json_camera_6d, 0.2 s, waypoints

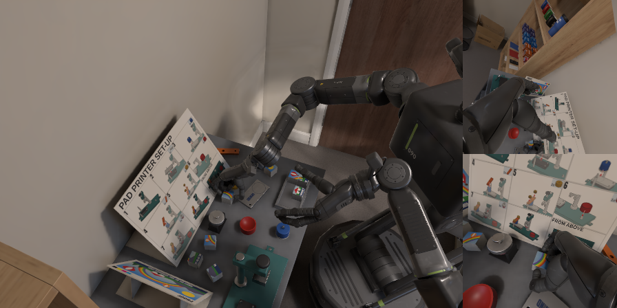R -15 152 1268, -14 90 41, -94 -25 24, 27, tips 16 17 106, 16 76 107, 6 44 74, -10 40 66, -22 39 60. L 135 86 835, -82 -23 52, 42 -86 28, 96, tips 15 12 123, 21 -106 124, 4 -106 125, -13 -107 122, -28 -104 102. Base. Camera 1903, -3 -63 -77
{"right": {"position": [-0.015, 0.152, 1.268], "rotation": [-0.325, 0.350, -0.879, -0.936, -0.255, 0.244], "gripper": 0.027, "thumb": [0.016, 0.017, 0.106], "index": [0.016, 0.076, 0.107], "middle": [0.006, 0.044, 0.074], "ring": [-0.010, 0.040, 0.066], "little": [-0.022, 0.039, 0.060]}, "left": {"position": [0.135, 0.086, 0.835], "rotation": [-0.386, -0.447, -0.807, 0.421, -0.864, 0.277], "gripper": 0.096, "thumb": [0.015, 0.012, 0.123], "index": [0.021, -0.106, 0.124], "middle": [0.004, -0.106, 0.125], "ring": [-0.013, -0.107, 0.122], "little": [-0.028, -0.104, 0.102]}, "base": [0.000, 0.000, 0.000]}

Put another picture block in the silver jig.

{"right": {"position": [-0.015, 0.152, 1.267], "rotation": [-0.324, 0.349, -0.879, -0.936, -0.253, 0.245], "gripper": 0.020, "thumb": [0.017, 0.022, 0.106], "index": [0.017, 0.071, 0.107], "middle": [0.006, 0.044, 0.074], "ring": [-0.010, 0.040, 0.066], "little": [-0.021, 0.040, 0.060]}, "left": {"position": [0.135, 0.086, 0.836], "rotation": [-0.383, -0.448, -0.808, 0.420, -0.863, 0.279], "gripper": 0.096, "thumb": [0.015, 0.012, 0.123], "index": [0.021, -0.106, 0.124], "middle": [0.004, -0.106, 0.125], "ring": [-0.013, -0.107, 0.122], "little": [-0.028, -0.104, 0.102]}, "base": [0.000, -0.001, 0.000]}
